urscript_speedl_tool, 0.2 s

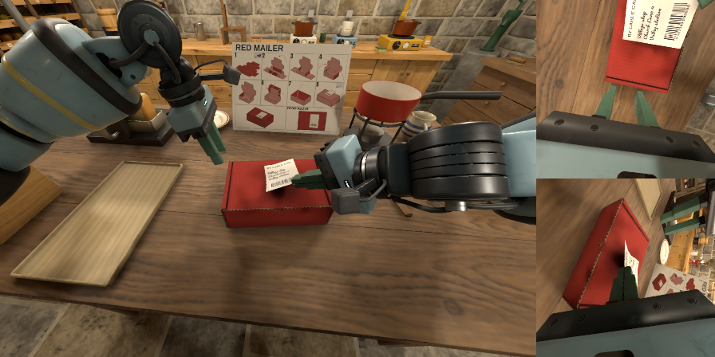R 62 255 238, -61 62 48, -49 -78 38, 0. L -109 243 313, 24 97 2, 4 1 -100, 34. Base. Head 0 46. Camera 387, 0 72 69, 100 0 0

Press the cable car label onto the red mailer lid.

speedl(in_tool([0.000, -0.121, 0.042, 0.00, 0.04, -0.03]), a=5) # right
rq_move(255) # right
speedl(in_tool([0.122, 0.001, 0.064, 0.00, 0.00, 0.00]), a=5) # left
rq_move(177) # left
set_base([0.000, 0.000, 0.00])
set_head([0.00, 0.00])
